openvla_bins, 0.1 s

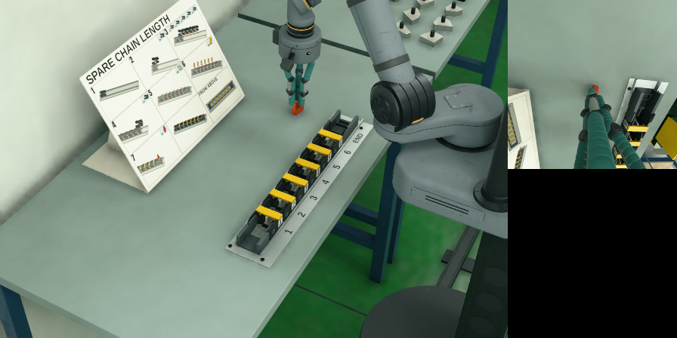R 108 -175 2035, 0 74 67, 94 -23 26, 11. Base. Camera 1272, 0 -74 -67

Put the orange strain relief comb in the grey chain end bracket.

128 127 127 128 128 128 1 128 128 128
